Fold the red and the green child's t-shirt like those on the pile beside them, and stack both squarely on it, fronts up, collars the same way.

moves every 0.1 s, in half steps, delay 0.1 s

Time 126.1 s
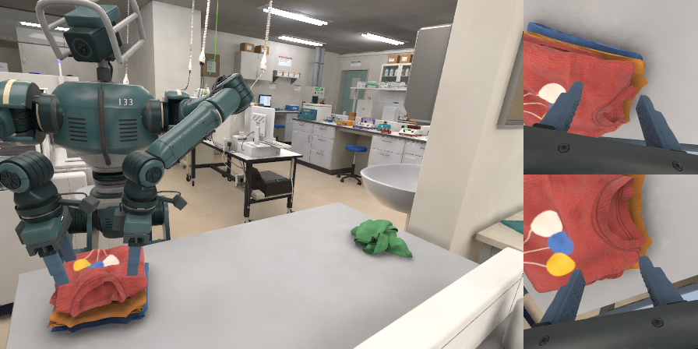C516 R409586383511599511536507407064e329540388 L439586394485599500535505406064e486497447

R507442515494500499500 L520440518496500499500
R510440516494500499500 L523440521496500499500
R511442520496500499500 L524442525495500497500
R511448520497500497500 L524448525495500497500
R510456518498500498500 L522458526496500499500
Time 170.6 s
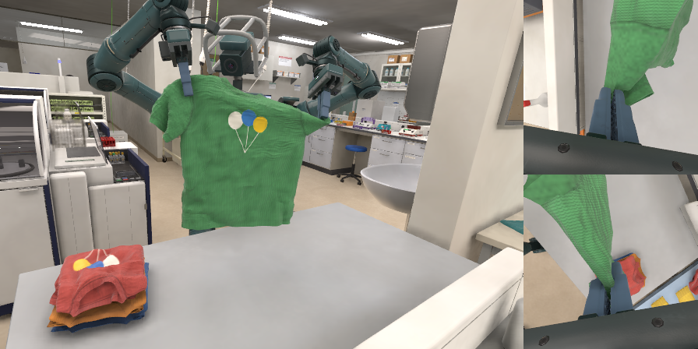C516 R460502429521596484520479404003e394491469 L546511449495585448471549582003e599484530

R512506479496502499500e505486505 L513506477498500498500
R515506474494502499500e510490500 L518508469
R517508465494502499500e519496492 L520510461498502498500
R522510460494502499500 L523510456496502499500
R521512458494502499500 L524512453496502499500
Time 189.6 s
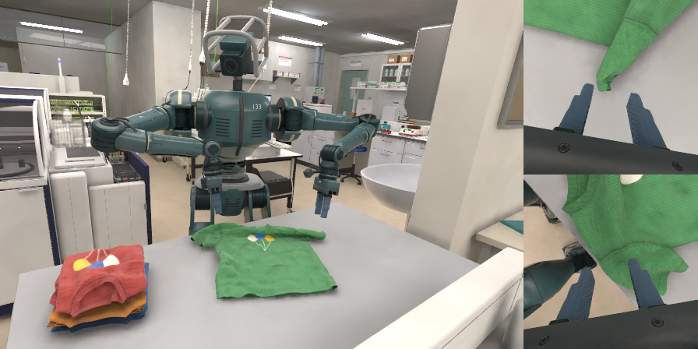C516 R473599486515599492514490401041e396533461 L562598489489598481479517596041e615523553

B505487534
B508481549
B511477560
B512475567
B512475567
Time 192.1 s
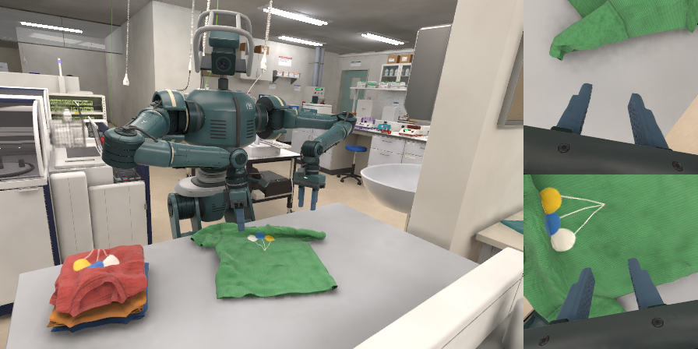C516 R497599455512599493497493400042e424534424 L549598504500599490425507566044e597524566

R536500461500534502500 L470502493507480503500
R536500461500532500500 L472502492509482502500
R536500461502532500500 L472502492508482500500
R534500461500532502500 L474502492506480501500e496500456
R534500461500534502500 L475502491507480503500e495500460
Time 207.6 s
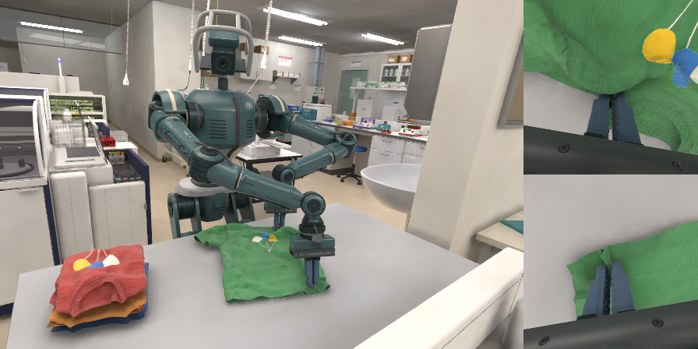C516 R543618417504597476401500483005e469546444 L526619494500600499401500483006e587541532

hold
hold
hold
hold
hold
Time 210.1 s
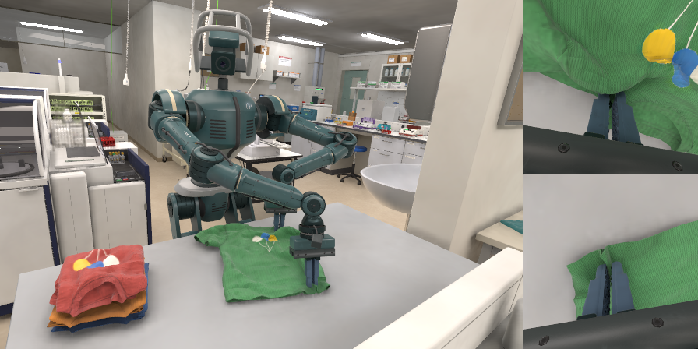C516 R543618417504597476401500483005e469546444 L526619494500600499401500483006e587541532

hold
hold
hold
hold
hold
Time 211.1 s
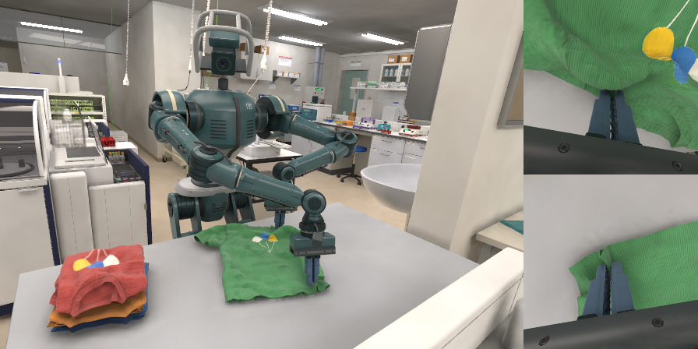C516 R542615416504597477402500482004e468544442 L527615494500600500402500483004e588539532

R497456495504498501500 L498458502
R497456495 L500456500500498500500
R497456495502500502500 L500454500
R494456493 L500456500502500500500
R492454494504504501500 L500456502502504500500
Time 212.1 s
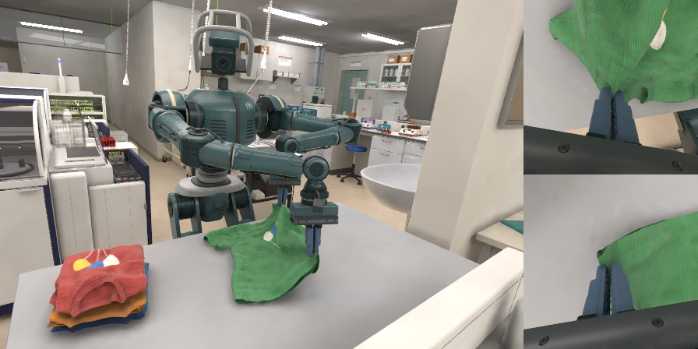C516 R539590412502598483401500487004e464533436 L528590495500600500401500488004e591526534

R490468492502504500500 L507466503500504500500
R492474494 L506474501
R495482497500502500500 L504484501502502500500
L502492500
R500498500
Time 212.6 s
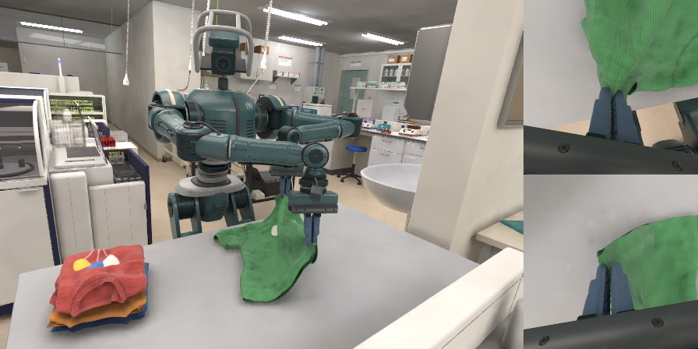C516 R538585411502599483401500489004e463530435 L529585495500600501401500489004e591523536

L500500500
hold
hold
hold
R499492496500502500500 L503492497500502498500
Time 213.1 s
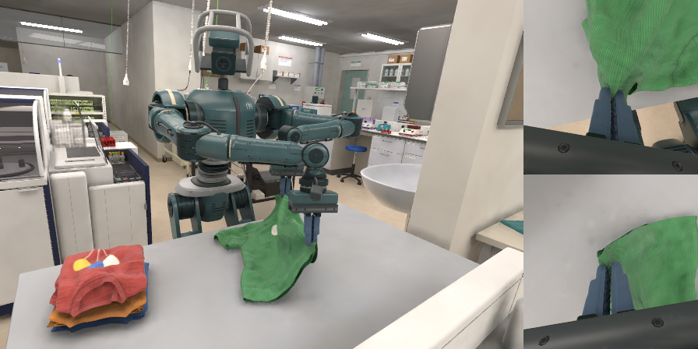C516 R538585411502599483401500489004e463530435 L529585495500600501401500489004e592523536

R496482493502504500500 L507482496500506498500
R495468489502508498500 L513470493499508496500
R493460485501510496500 L516460490499510496500
R490452482503512495500 L522452487499512496500
R487448478503514495500 L526448486501514494500
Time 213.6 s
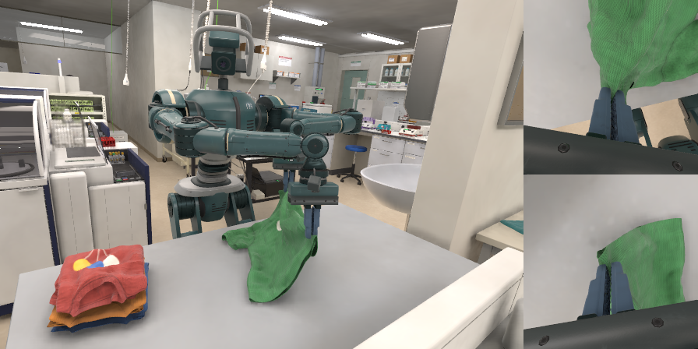C516 R536575408504599485400503498004e461526434 L533575492503600500400503498004e592518537

R487448478503514495500 L527448484501514494500
R487450478503514495500 L526450480501514494500
R487452478503514493500 L528454479499514494500
R485454481503514493500 L530456479499516494500
R486458483503514495500 L530458477501516494500e499474504
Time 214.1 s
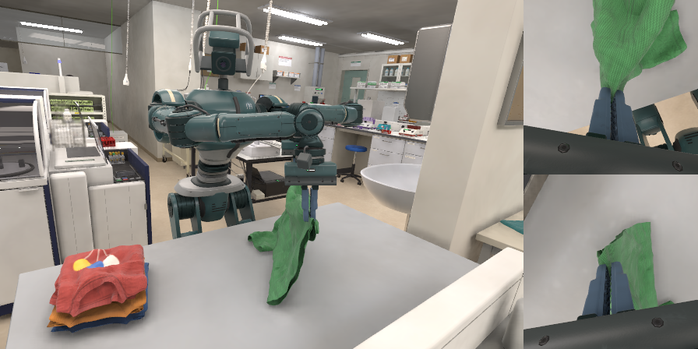C516 R532563403507599486401508510004e457520432 L540563488508600499401508510004e592511538

R486462483501516496500 L531462475499516494500
R483464481501518494500 L533464474498518492500
R482466484501518494500 L535466472498518492500
R480466482501520494500 L536466469498520492500
R480468482503520493500 L538468469497520495500
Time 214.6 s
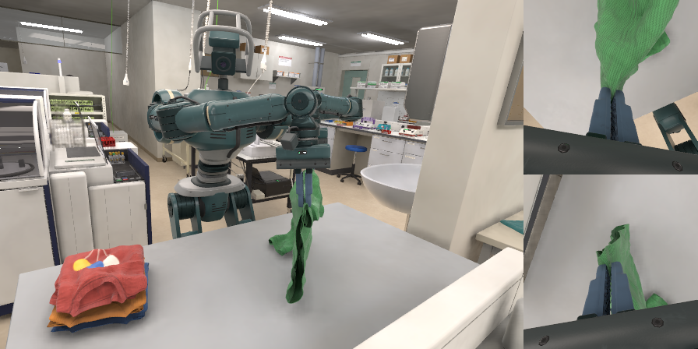C516 R527552398510598485405514528004e453516430 L550553479514599495405515528004e591507539

R480470482503520493500 L540470466497520495500
R480470484500520492500 L541470464497520495500
R480472484500520492500 L541472462496522493500
R480474484501520494500 L541474462498522492500
R482476486501518494500 L540476460498520492500
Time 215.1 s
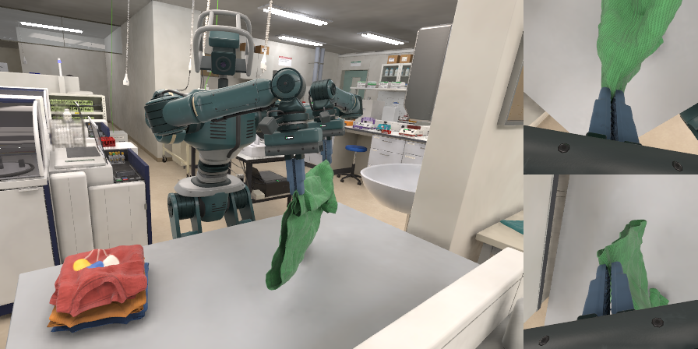C516 R522545393514598484413520545004e447513428 L561545469518598490413520546004e590505538

R484478485501518494500 L538478459497520495500
R487480487501520494500 L535480457497520495500
R487482489501520494500 L535482457497520495500
R490484490499520494500 L535482455497520495500
R490486490499518494500 L533484454495520495500
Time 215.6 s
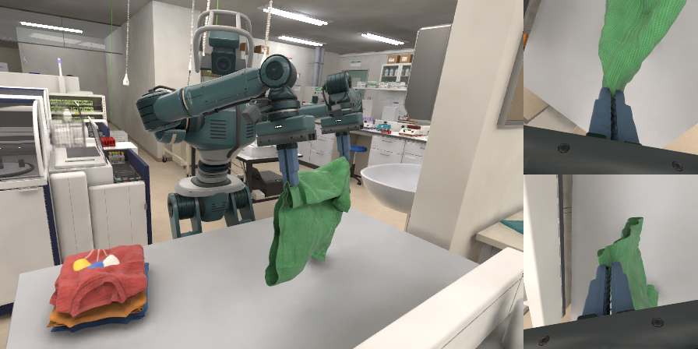C516 R518540390517597480424525560004e443511427 L571540458520597484424525560004e589504534

R490486490499518494500 L533486454495520495500
R490488490499518494500 L533486454495520495500e490492484
R492488492499518494500 L533486454495520495500
R492488492499518494500 L533488454495518495500
R494488493497520495500 L532490452497518497500
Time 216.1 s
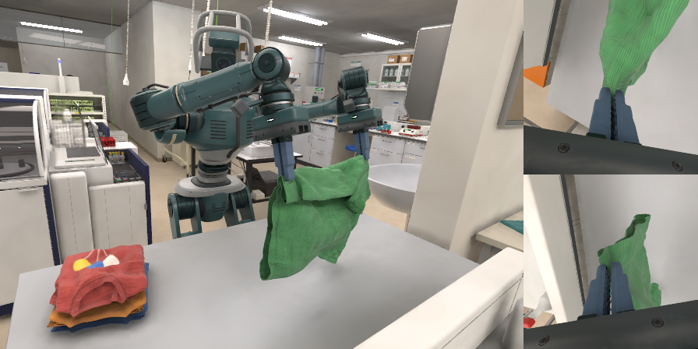C516 R516536388518595476437530571004e440511426 L580537445520595477437531571004e586503529

R494490493497520495500 L532492452497520497500
R495494495499516496500 L531494456495518497500
R497494495499514496500 L526494461495514497500
R497496497499510496500 L520496471497512497500
R498498498500508498500 L512498479497508497500
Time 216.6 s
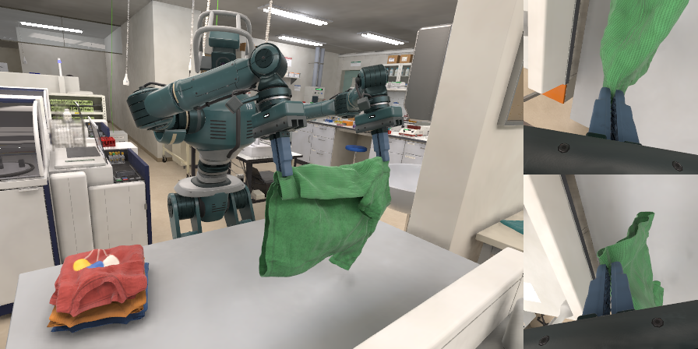C516 R515535386519594472448534578004e439510426 L586535435519594471448534578004e582503523

L508498490500504498500
hold
L500500500
hold
hold
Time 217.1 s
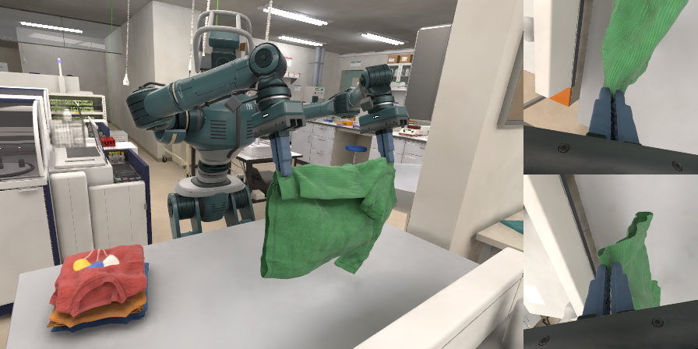C516 R515535386518594472449534579004e439510426 L587535434519594471449534579004e582503522

hold
hold
hold
hold
hold
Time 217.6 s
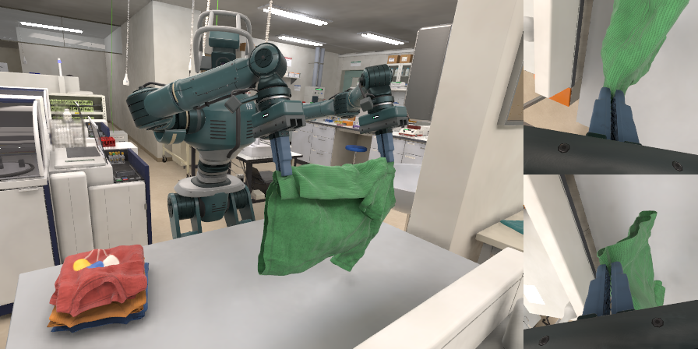C516 R515535386518594472449534579004e439510426 L587535434519594471449534579004e582503522

hold
hold
hold
hold
hold
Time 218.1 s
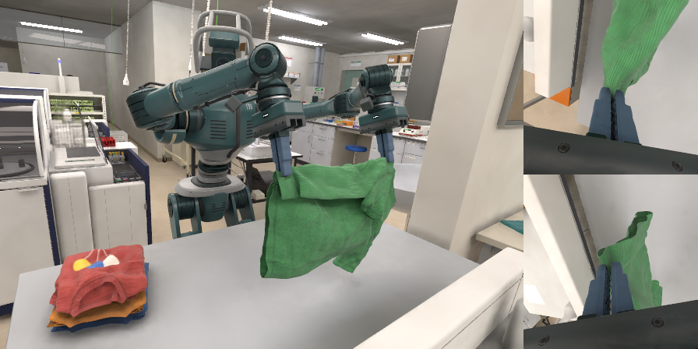C516 R515535386518594472449534579004e439510426 L587535434519594471449534579004e582503522

hold
hold
hold
hold
hold
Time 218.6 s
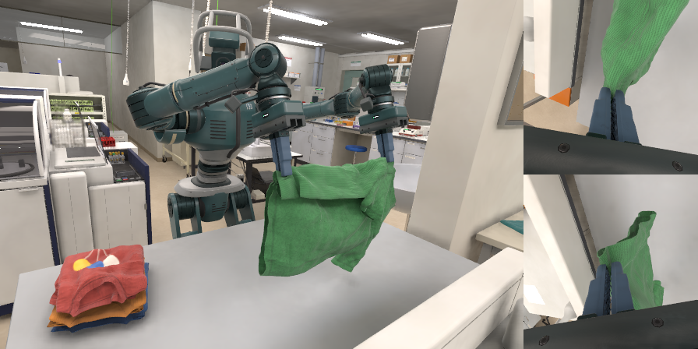C516 R515535386518594472449534579004e439510426 L587535434519594471449534579004e582503522

hold
hold
hold
R498500498 L502500502
R496500499 L505500503
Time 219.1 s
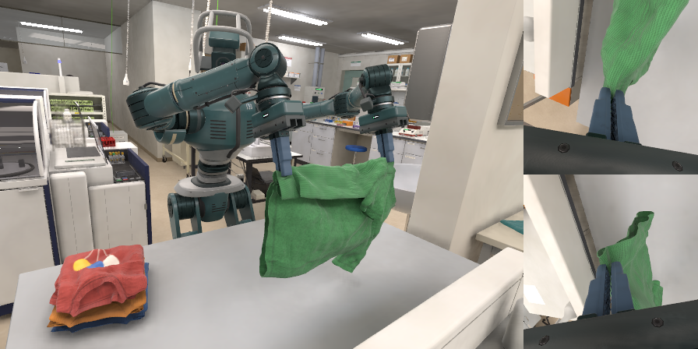C516 R514535386518594472449534579004e439510426 L587535434519594471449534579004e582503522

R495500497500500498500 L505500503
R495500497 L505500503
R493500497 L505500503
R493498497 L505500503
hold
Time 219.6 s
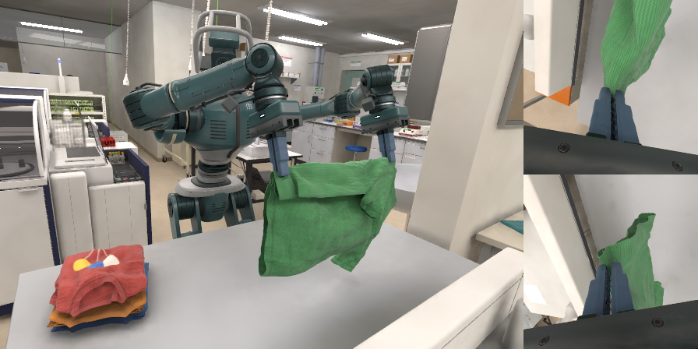C516 R513535386519594471449534579004e437511426 L589535435519594471449534579004e582503523

hold
hold
hold
hold
hold
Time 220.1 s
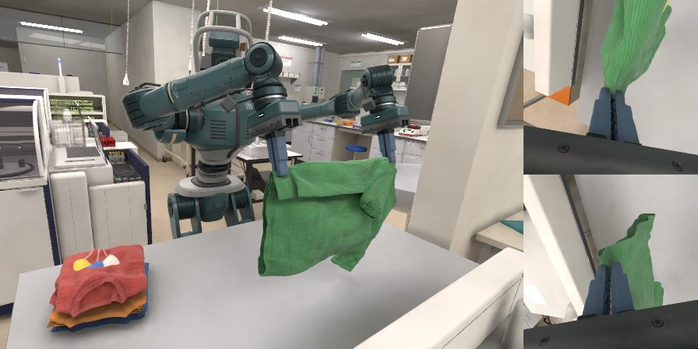C516 R513535385519594471449534579004e437510426 L589535435519594471449534579004e583503523

hold
R497504505 L497504507
R490508512 L495508513
R484514518 L492514520
R481518523 L487518525
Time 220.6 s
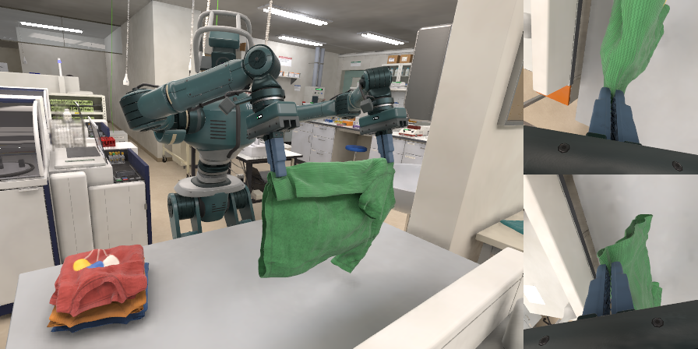C516 R511537388519594471449535579004e434512425 L587538438519594471449535579004e584504525

R478524530 L483522533
R475526534 L481524535
R473526535 L480526537
R475528534 L479528535
R477528534 L479528535
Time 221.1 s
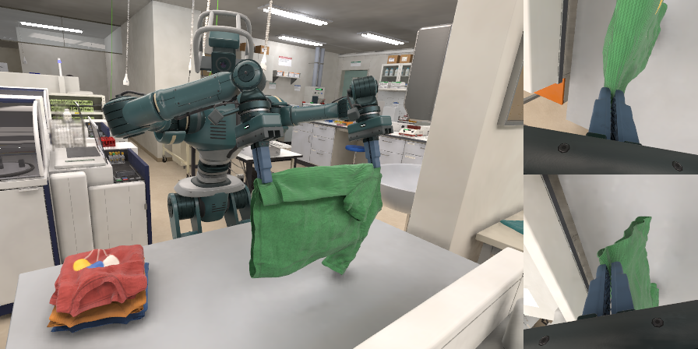C516 R505543396519594471449535579004e425517424 L582544447519594471449535579004e589508534

R477530534 L479528533
R477530534 L479528533
R477530534 L479530533
R477530534 L479530533
R477530534502498502500 L477530534
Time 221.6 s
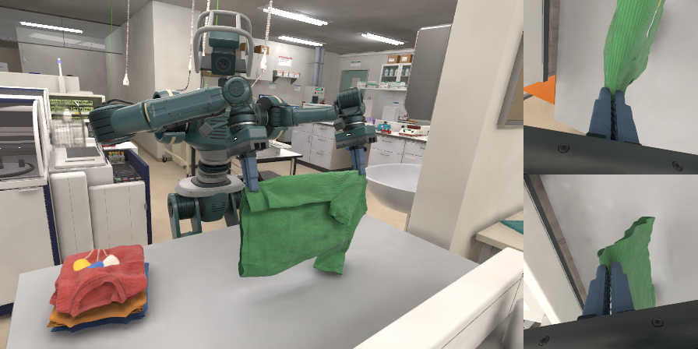C516 R498552406519594471449535579004e417521424 L576552457519594471449534579004e592511541

R476530532 L479530533
R478530532 L478532532e508506525
R479532533 L478532532
R479532533 L480532531
R478534532 L480534531
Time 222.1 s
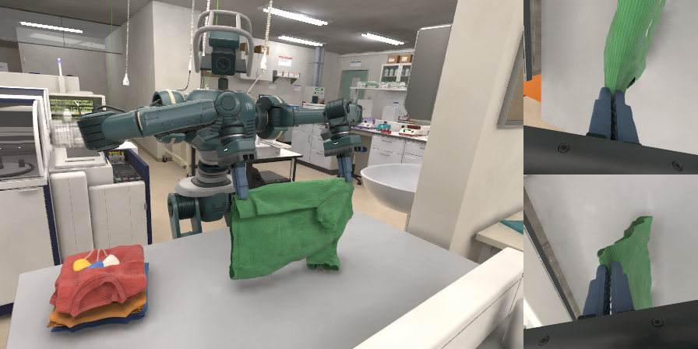C516 R493560415519594471448535578004e410525425 L570561465519594471449534579004e594514547

R478534532 L480534531
R478534532 L480532531
R480534529 L480534531
R480534531 L480534529
R480534531502500500500 L480534529
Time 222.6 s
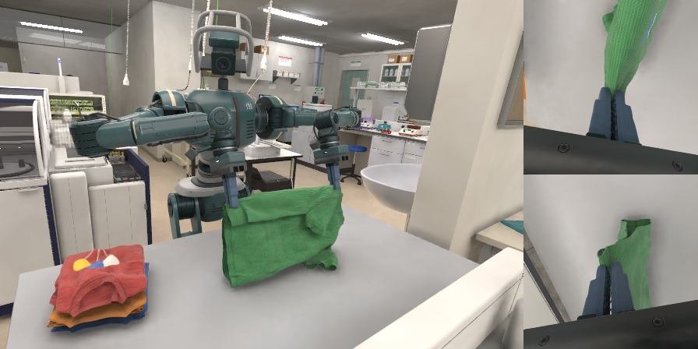C516 R488569423519594471448535578004e405529426 L565570473519594471449534579004e596518552

R480534529 L480534531
R480534529 L480536531
R480534531 L482536529
R480534531 L480534529
R478536530 L480534529
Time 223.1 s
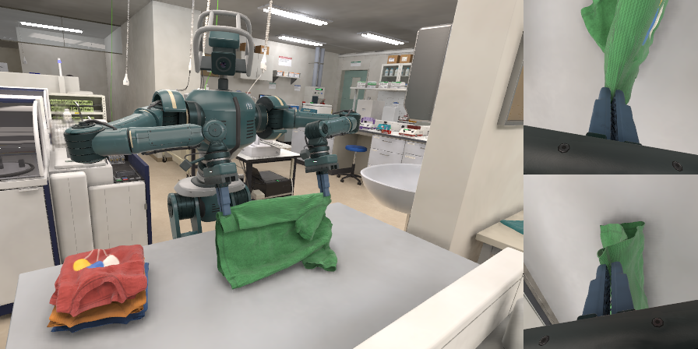C516 R482579431519594471448534578004e400534428 L560579482519594471449534579004e596522555

R478536530502500502500 L480534529
R480534529 L480536529
R482534531e487508505 L482536531
R480536531 L482536531502500502500
R480534529 L480536529e501510506
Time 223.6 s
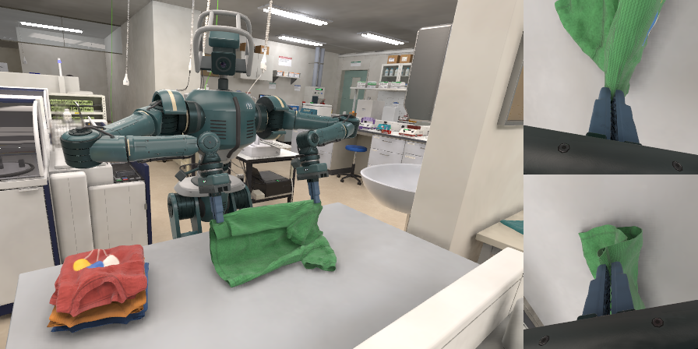C516 R477588439519594472448534579004e396537430 L554589490518594472449533579004e596526558

R480534529 L481536527
R482536529 L481536527
R481536527502500502500e489528513 L482538529
R481536527e486540518 L482536529
R481536527e484544522 L482536529
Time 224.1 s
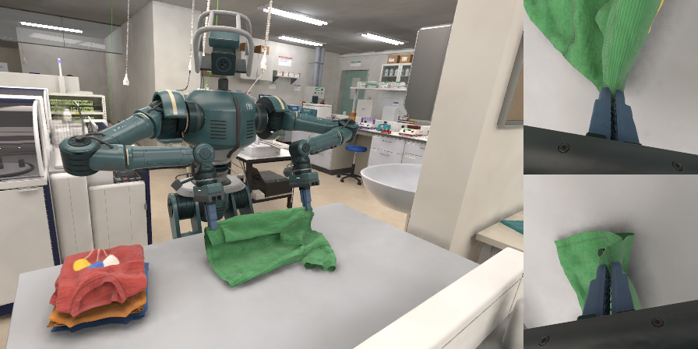C516 R472597446518595473448532579004e393544433 L550598496518594472449533579004e596531560

R483538526e484540522 L481538527
R483538524e484536522 L483540526
R483538526e484534522 L483540524502500502500
R483538526502502500500e485532524 L483540524
R485538524e487528523 L484540522
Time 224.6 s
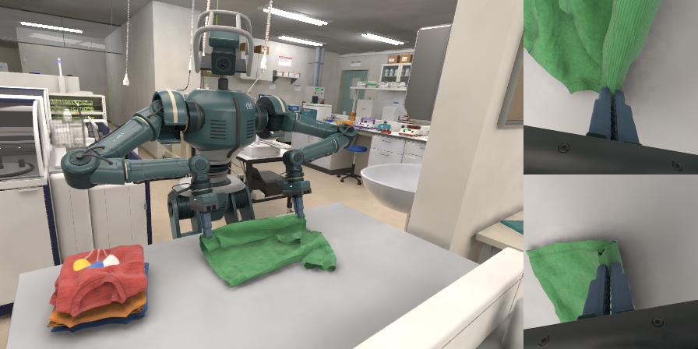C516 R468608453518595473448532579004e389554439 L545608503517595473448532579004e595537560

R488536521e490524519 L486536522
R490532519500500502500e491520514 L487532517
R493524514e492516512 L490524512502500502500
R494518510e494510510 L494516508
R497508505502500500500e495504505 L495508505
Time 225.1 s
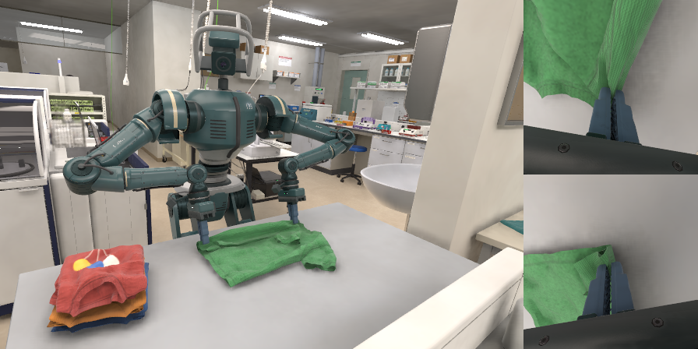C516 R465616458517595474448531580004e387559443 L542616508517595474448531580004e594542560

L498504502
R500500500
hold
hold
R500500500500500500509 L500500500500500500510
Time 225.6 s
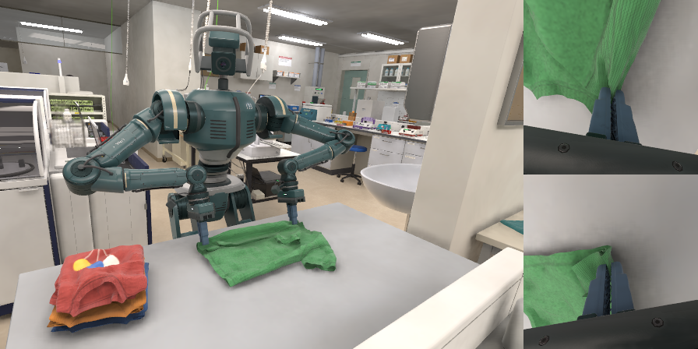C516 R465616458517595474448531580004e386559443 L542616508517595474448531580004e594542560

hold
hold
hold
hold
hold
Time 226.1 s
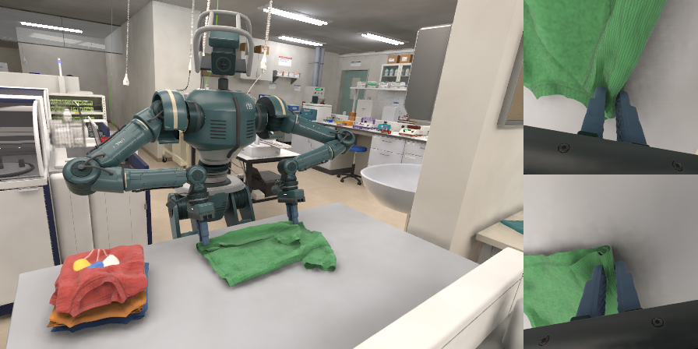C516 R465616458517595474448531580013e386559443 L542616508517595474448531580014e594542560

hold
hold
hold
hold
hold
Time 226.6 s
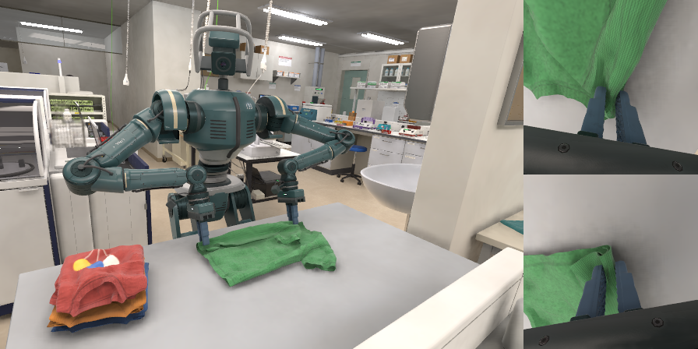C516 R465616458517595474448531580013e386559443 L542616508517595474448531580014e594542560

hold
hold
hold
hold
hold
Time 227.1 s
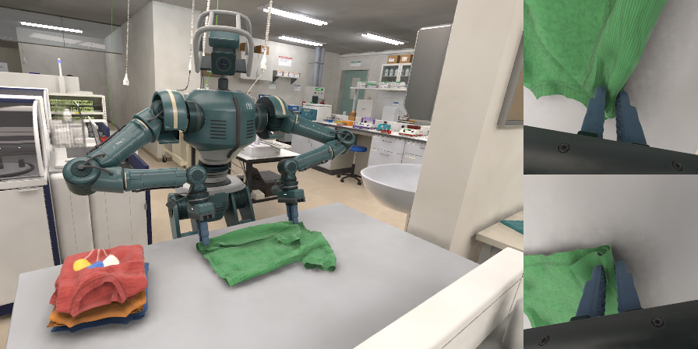C516 R465616458517595474448531580013e386559443 L542616508517595474448531580014e594542560

hold
hold
hold
hold
hold
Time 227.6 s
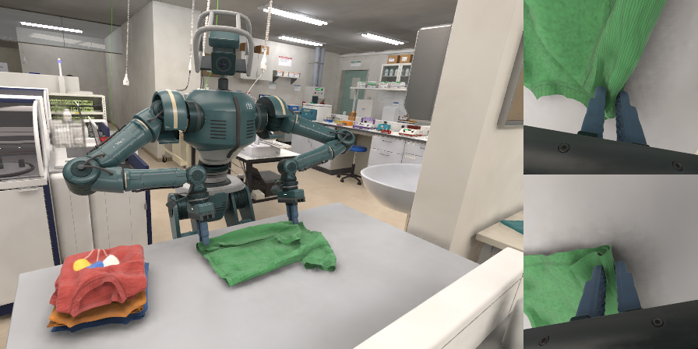C516 R465616458517595474448531580013e386559443 L542616508517595474448531580014e594542560

hold
hold
hold
hold
hold
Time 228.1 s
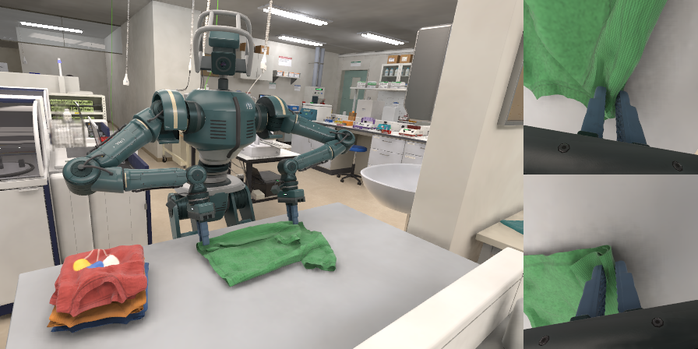C516 R465616458517595474448531580013e386559443 L542616508517595474448531580014e594542560

hold
hold
hold
hold
hold
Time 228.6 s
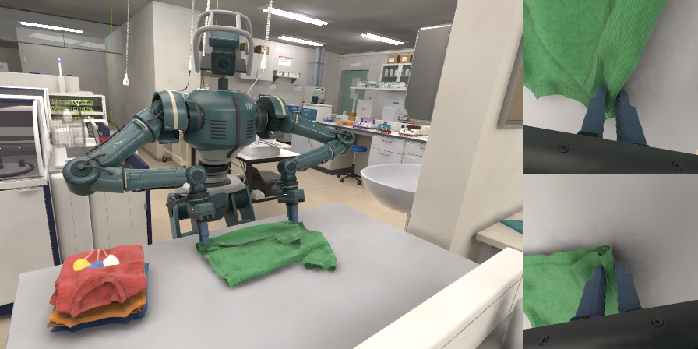C516 R465616458517595474448531580013e386559443 L542616508517595474448531580014e594542560

hold
hold
hold
hold
hold
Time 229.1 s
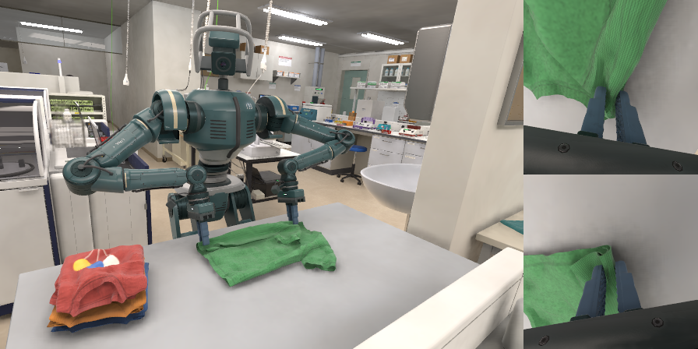C516 R465616458517595474448531580013e386559443 L542616508517595474448531580014e594542560

hold
hold
hold
hold
hold
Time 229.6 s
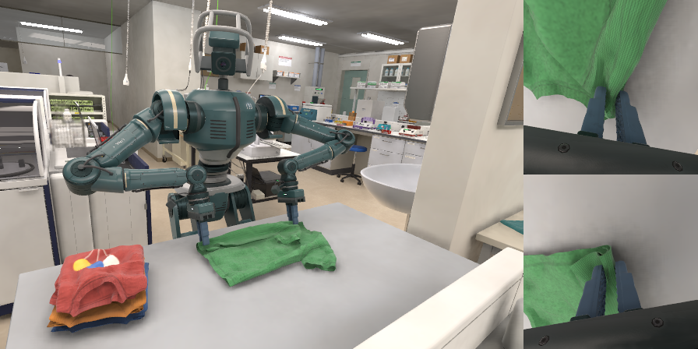C516 R465616458517595474448531580013e386559443 L542616508517595474448531580014e594542560

hold
hold
hold
hold
hold
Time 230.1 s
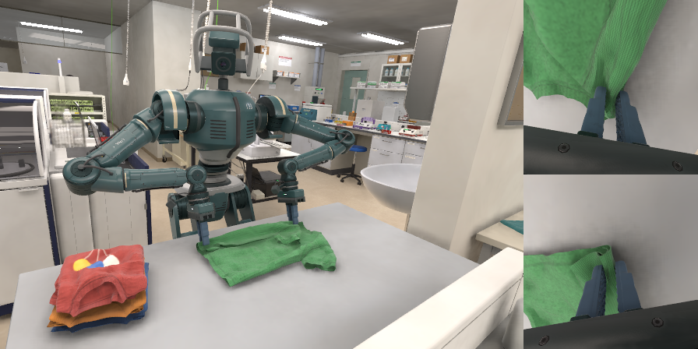C516 R465616458517595474448531580013e386559443 L542616508517595474448531580014e594542560

hold
hold
hold
hold
R500500500500500500503 L500500500500500500503
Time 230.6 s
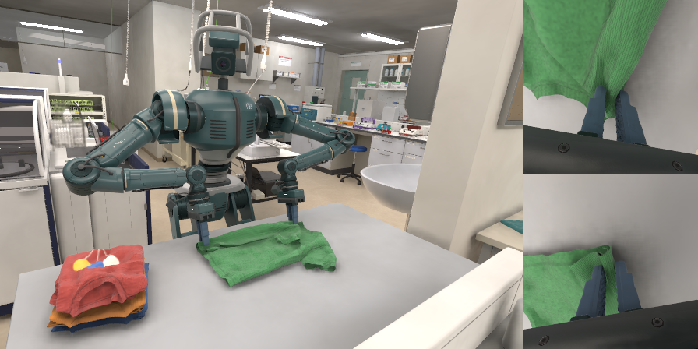C516 R465616458517595474448531580015e386559443 L542616508517595474448531580014e594542560

hold
L500500502
R497502503503500503500 L499500504504500501500
R495502505505500505500 L496500509507500505500
R494500508508500506500 L494500510508500506500
